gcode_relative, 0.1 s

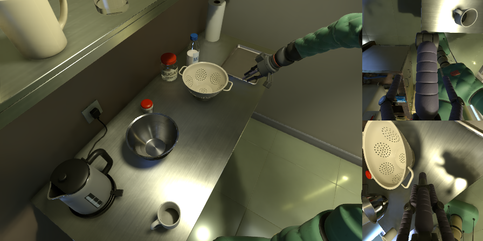R 177 -816 164, 51 -26 -82, -76 -58 -29, 24. L 568 36 394, 0 0 -100, 0 -100 0, 102. Camera 476 -74 822, 2 -58 -82, -100 -4 1

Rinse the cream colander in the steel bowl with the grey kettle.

T1 G91 G1 X8.9 Y5.3 Z0.0 A0.0 B0.1 C0.5 S23.8
